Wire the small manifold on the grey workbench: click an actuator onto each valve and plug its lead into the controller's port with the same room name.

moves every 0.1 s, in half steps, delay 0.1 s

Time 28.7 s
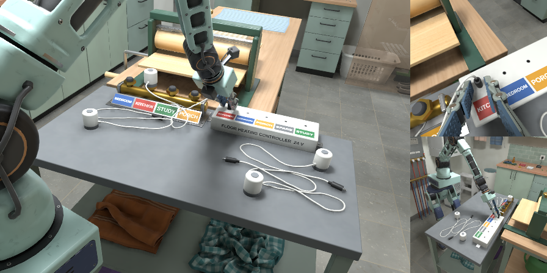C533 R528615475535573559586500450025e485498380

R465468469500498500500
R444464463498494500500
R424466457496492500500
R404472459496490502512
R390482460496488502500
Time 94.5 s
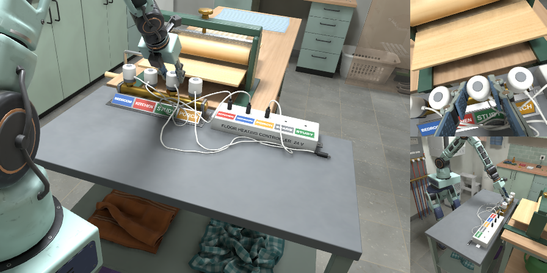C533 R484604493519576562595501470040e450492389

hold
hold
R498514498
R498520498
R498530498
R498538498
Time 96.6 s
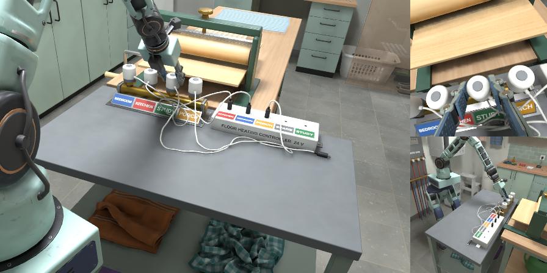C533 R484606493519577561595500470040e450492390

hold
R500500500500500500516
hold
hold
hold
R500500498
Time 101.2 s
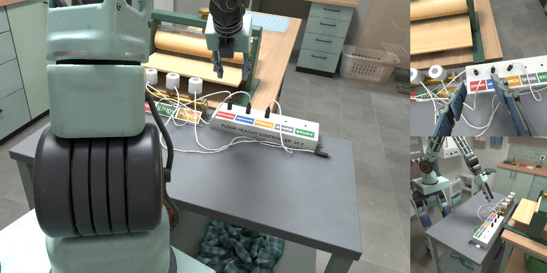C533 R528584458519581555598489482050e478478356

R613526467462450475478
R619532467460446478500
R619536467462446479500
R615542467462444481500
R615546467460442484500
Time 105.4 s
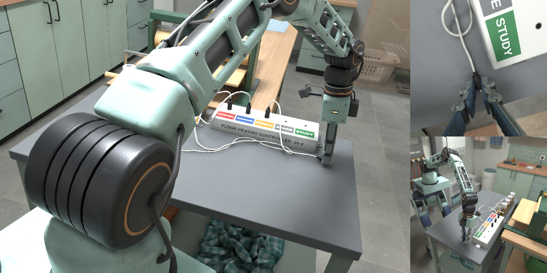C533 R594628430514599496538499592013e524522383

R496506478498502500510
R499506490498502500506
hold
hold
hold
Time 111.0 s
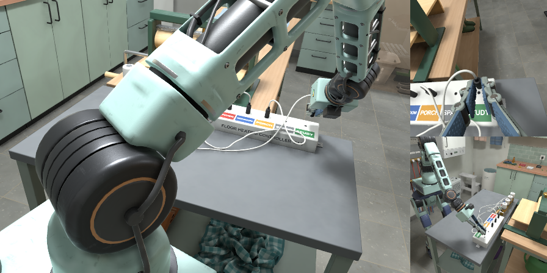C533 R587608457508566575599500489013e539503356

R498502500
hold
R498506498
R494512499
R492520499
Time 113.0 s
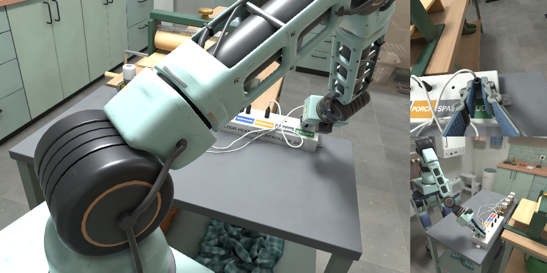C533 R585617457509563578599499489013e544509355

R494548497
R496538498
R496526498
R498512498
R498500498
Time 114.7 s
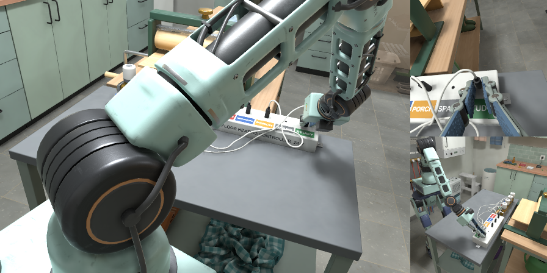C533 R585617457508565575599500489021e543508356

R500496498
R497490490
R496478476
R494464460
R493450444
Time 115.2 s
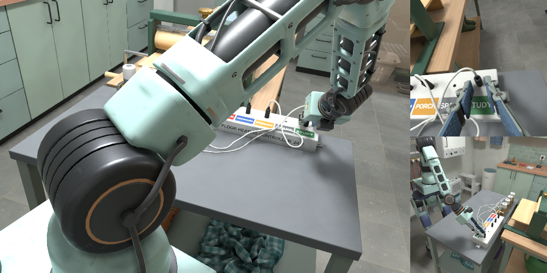C533 R585614454508565575599500489025e542505354

R494442430
R493440428
R492448436
R494462452
R498482478
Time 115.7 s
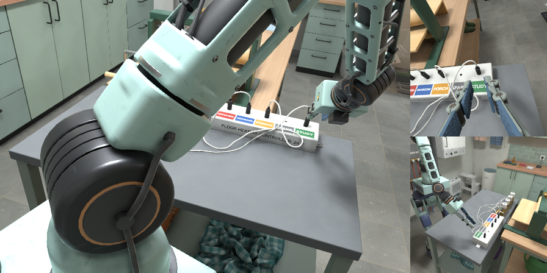C533 R583599437509565575599499489025e534490342

hold
hold
R500500500
hold
hold
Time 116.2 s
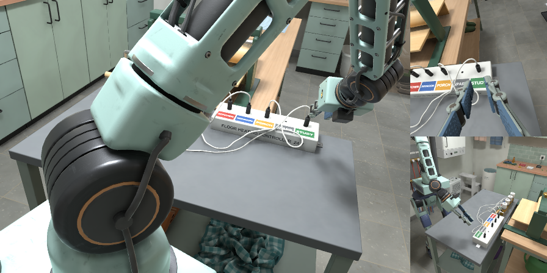C533 R583597434508565575599500489025e533488340

hold
hold
hold
hold
hold
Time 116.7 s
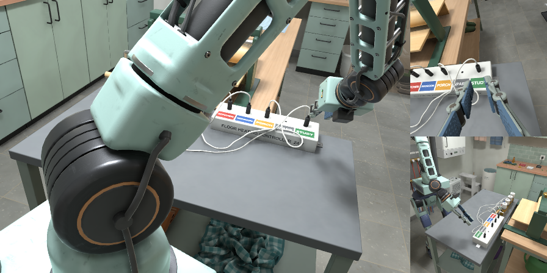C533 R583597434508565575599500489025e533488340

done
